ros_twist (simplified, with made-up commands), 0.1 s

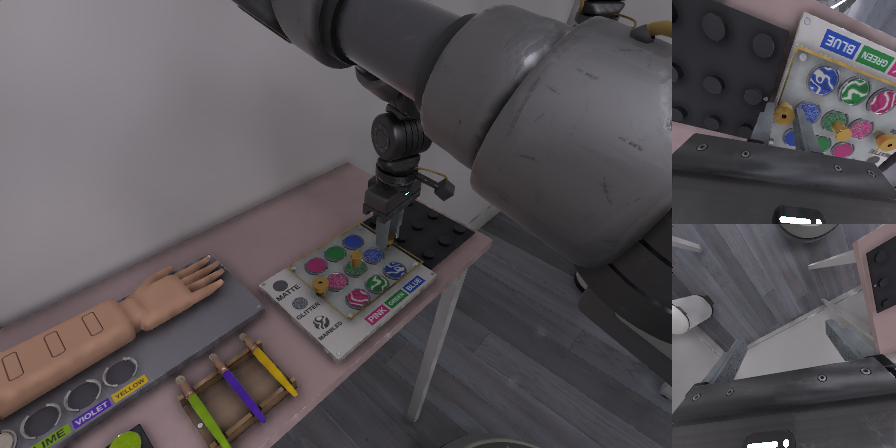R 506 -279 229, 0 0 -100, 0 100 0, 110. L 471 147 41, 0 0 -100, -38 93 0, 27. Base. Camera 20 497 521, 69 -37 -63, -45 -89 2

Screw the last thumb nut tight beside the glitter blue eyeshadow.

right_twist: {linear: {x: 0.000, y: 0.000, z: 0.000}, angular: {x: 0.00, y: 0.00, z: 0.00}}
right_gripper: {position: 0.110}
left_twist: {linear: {x: 0.000, y: 0.000, z: 0.000}, angular: {x: 0.00, y: 0.00, z: 0.00}}
left_gripper: {position: 0.037}
cmd_vel: {linear: {x: 0.000, y: 0.000}, angular: {z: 0.00}}
